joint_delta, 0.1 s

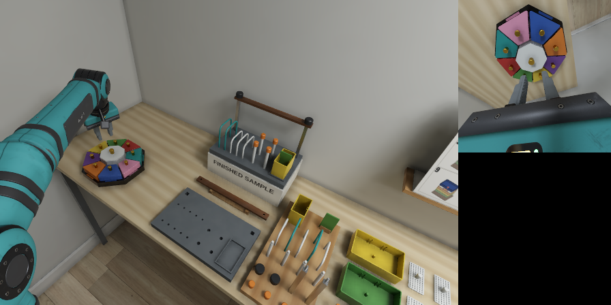R joints -14 12 84 8 74 -40, 793 219 175, 13 17 -98, -80 60 0, 30. Base. Camera 151 -287 764, 73 5 -68, 13 -99 7

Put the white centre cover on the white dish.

R495501442478580516500 B500500500
